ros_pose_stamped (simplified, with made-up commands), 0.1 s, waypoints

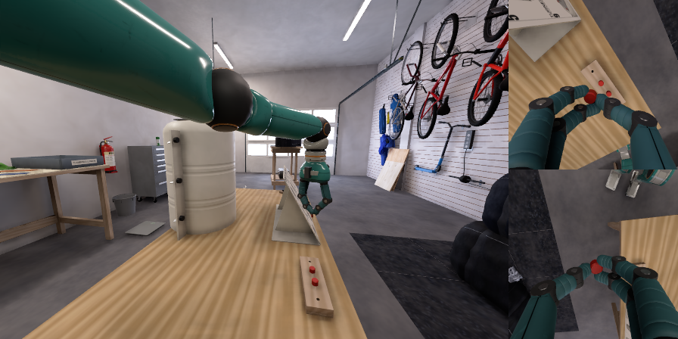R 472 -154 951, 1 1 -100, -36 93 0, 4, tips 0 -10 145, 12 13 146, -12 8 146. L 682 181 820, 1 -1 -100, -26 -96 1, 0, tips 0 10 144, 12 -14 147, -12 4 142. Base. Head 34 9. Camera 178 52 1018, 82 56 -15, 56 -83 0
right_pose: {position: {x: 0.4719, y: -0.1543, z: 0.9506}, orientation: {x: -0.183, y: 0.983, z: 0.003, w: 0.005}}
right_gripper: {position: 0.0036}
right_thumb: {thumb_x: 0.0000, thumb_y: -0.0100, thumb_z: 0.1446}
right_index: {index_x: 0.0115, index_y: 0.0129, index_z: 0.1457}
right_middle: {middle_x: -0.0115, middle_y: 0.0084, middle_z: 0.1456}
left_pose: {position: {x: 0.6821, y: 0.1813, z: 0.8203}, orientation: {x: 0.991, y: -0.133, z: 0.007, w: 0.003}}
left_gripper: {position: 0.0000}
left_thumb: {thumb_x: 0.0000, thumb_y: 0.0103, thumb_z: 0.1440}
left_index: {index_x: 0.0115, index_y: -0.0139, index_z: 0.1466}
left_middle: {middle_x: -0.0115, middle_y: 0.0036, middle_z: 0.1416}
base: {forward: 0.0000, left: 0.0000, turn_left: 0.000}
head: {pan: 0.599, tilt: 0.155}

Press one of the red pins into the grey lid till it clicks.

right_pose: {position: {x: 0.4722, y: -0.1544, z: 0.9495}, orientation: {x: -0.181, y: 0.983, z: 0.003, w: 0.002}}
right_gripper: {position: 0.0000}
right_thumb: {thumb_x: 0.0000, thumb_y: 0.0088, thumb_z: 0.1351}
right_index: {index_x: 0.0115, index_y: -0.0087, index_z: 0.1343}
right_middle: {middle_x: -0.0115, middle_y: -0.0007, middle_z: 0.1416}
left_pose: {position: {x: 0.6836, y: 0.1811, z: 0.8177}, orientation: {x: 0.991, y: -0.136, z: 0.005, w: 0.004}}
left_thumb: {thumb_x: 0.0000, thumb_y: -0.0043, thumb_z: 0.1373}
left_index: {index_x: 0.0115, index_y: 0.0084, index_z: 0.1365}
left_middle: {middle_x: -0.0115, middle_y: 0.0090, middle_z: 0.1386}
base: {forward: 0.0000, left: 0.0002, turn_left: 0.000}
head: {pan: 0.598, tilt: 0.155}
